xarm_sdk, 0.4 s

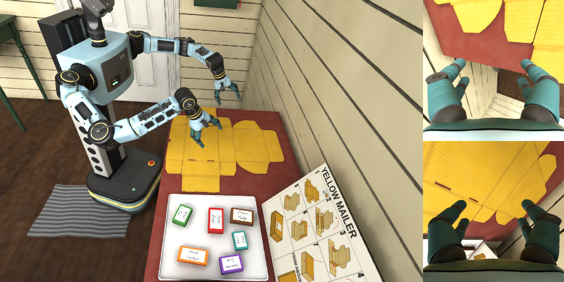R 611 -128 912, 36 29 -89, 45 78 44, 90, tips 19 -52 131, 19 54 131, -19 54 131, -19 -55 131. L 614 214 885, 40 13 -91, -86 -29 -42, 90, tips 19 53 131, 19 -54 131, -19 -54 131, -19 54 131. Base. Camera 799 -848 1594, -17 70 -69, 95 30 8
right.set_servo_cartesian([611.4, -128.1, 912.4, 153.9, 8.7, 145.8])
right.set_gripper_position(688)
right.move_thumb(18.6, -52.3, 131.1)
right.move_index(18.6, 54.4, 131.1)
right.move_middle(-18.6, 54.4, 131.1)
right.move_ring(-18.6, -54.9, 131.2)
left.set_servo_cartesian([613.9, 213.7, 885.2, -155.0, 0.0, -71.5])
left.set_gripper_position(688)
left.move_thumb(18.6, 52.7, 131.1)
left.move_index(18.6, -53.9, 131.2)
left.move_middle(-18.6, -53.9, 131.2)
left.move_ring(-18.6, 53.9, 131.2)
base.move(0.0, 0.0, 0.0)

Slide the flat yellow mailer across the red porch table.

right.set_servo_cartesian([678.1, -184.2, 916.3, 139.5, 7.2, 127.9])
right.set_gripper_position(581)
right.move_thumb(18.6, -44.2, 131.1)
right.move_index(18.6, 47.3, 131.1)
right.move_middle(-18.6, 47.3, 131.1)
right.move_ring(-18.6, -48.5, 131.3)
left.set_servo_cartesian([612.8, 211.5, 875.1, -155.1, 0.0, -71.5])
left.set_gripper_position(582)
left.move_thumb(18.6, 46.3, 131.2)
left.move_index(18.6, -45.9, 131.2)
left.move_middle(-18.6, -45.8, 131.2)
left.move_ring(-18.6, 46.0, 131.2)
